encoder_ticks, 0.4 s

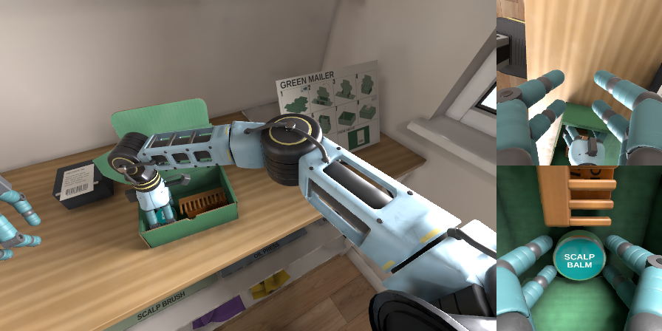R joints 90 -4 -102 61 -85 80 65, 496 73 22, 0 0 -100, -100 -1 0, 52, tips 19 -34 131, 19 34 131, -19 35 131, -19 -34 131. L joints 107 66 -89 113 -77 102 64, 422 273 185, 0 0 -100, 96 26 0, 29, tips 19 23 131, 19 -23 131, -19 -23 131, -19 23 131. Torso joints 672. Base. Camera 130 -27 514, 66 -26 -71, -36 -93 0
3073,2000,892,2747,1086,2956,2783,52,19,-34,131,19,34,131,-19,35,131,-19,-34,131,3261,2799,1030,3335,1168,3206,2773,29,19,23,131,19,-23,131,-19,-23,131,-19,23,131,672,0,0,2048

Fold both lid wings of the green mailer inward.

3090,2007,903,2757,1095,2972,2785,54,19,-35,131,19,34,131,-19,34,131,-19,-36,131,3261,2799,1030,3335,1168,3206,2773,30,19,23,131,19,-23,131,-19,-23,131,-19,23,131,672,0,0,2048
